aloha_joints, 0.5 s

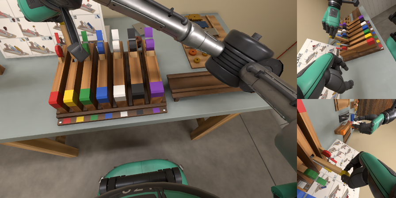R joints 82 8 -65 100 35 -67 -25, 553 168 987, 78 0 -63, 0 100 0, 0, tips 15 36 124, 16 58 125, 7 45 63, -10 43 56, -22 41 51. L joints 60 81 -29 92 117 -90 -58, 469 397 970, 1 0 -100, -33 94 0, 18, tips 15 -24 125, 15 -70 126, 7 -43 74, -10 -40 66, -21 -39 60. Torso joints 172. Base. Camera 167 -11 1196, 48 -9 -87, -14 -99 3
[1.050, 1.409, -0.505, 1.600, 2.038, -1.577, -1.016, 0.19, 0.015, -0.024, 0.125, 0.015, -0.070, 0.126, 0.007, -0.043, 0.074, -0.010, -0.040, 0.066, -0.021, -0.039, 0.060, 1.438, 0.133, -1.127, 1.744, 0.619, -1.168, -0.431, 0.00, 0.015, 0.036, 0.124, 0.016, 0.058, 0.125, 0.007, 0.045, 0.063, -0.010, 0.043, 0.056, -0.022, 0.041, 0.051, 0.172, 0.000, 0.000, 0.000]

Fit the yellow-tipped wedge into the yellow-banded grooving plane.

[1.049, 1.410, -0.505, 1.601, 2.039, -1.577, -1.017, 0.19, 0.015, -0.023, 0.125, 0.015, -0.070, 0.126, 0.007, -0.044, 0.073, -0.010, -0.041, 0.066, -0.021, -0.039, 0.060, 1.425, 0.119, -1.142, 1.704, 0.603, -1.133, -0.441, 0.00, 0.016, 0.050, 0.120, 0.018, 0.045, 0.121, 0.006, 0.045, 0.063, -0.010, 0.043, 0.055, -0.021, 0.041, 0.052, 0.172, 0.000, 0.000, 0.000]
